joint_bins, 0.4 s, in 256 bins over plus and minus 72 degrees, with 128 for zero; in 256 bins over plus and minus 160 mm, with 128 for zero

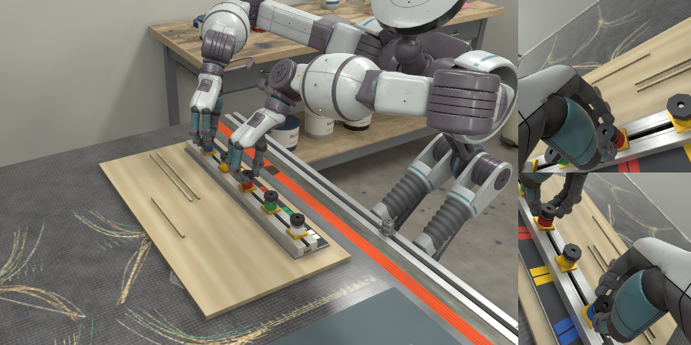R joints 149 66 -105 121 86 -53 23, 690 -205 91, 3 2 -100, 81 58 3, 24, tips 21 36 153, 34 79 154, 8 80 154. L joints 152 32 -107 121 68 -83 101, 693 17 89, 3 2 -100, -98 -18 -3, 23, tips 21 -34 153, 34 -79 154, 9 -76 154. Torso joints 269. Base. Camera 1296 1041 806, -45 -73 -52, -85 52 1

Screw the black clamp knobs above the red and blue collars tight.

118 120 141 137 95 89 202 19 128 128 128 128 128 128 128 128 128 123 144 132 126 138 169 54 17 128 128 128 128 128 128 128 128 128 127 128 128 128
